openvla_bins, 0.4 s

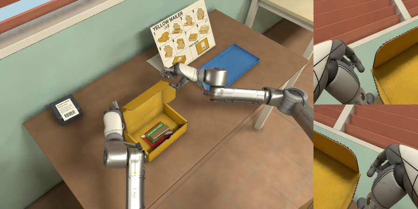R 44 -106 1216, -72 35 60, -65 -64 -41, 30, tips 14 19 122, 16 83 124, 7 47 81, -11 44 71. L -158 41 1101, -3 -16 99, 21 96 17, 29, tips 15 -19 122, 16 -82 123, 7 -47 80, -11 -44 71. Base. Camera 1901, 0 -61 -79

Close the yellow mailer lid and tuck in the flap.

127 127 127 138 123 130 73 128 128 128 128 128 128 128 128 128 128 128 128 128 126 127 136 122 134 72 128 128 128 128 128 128 128 128 128 128 128 128 128 128 128
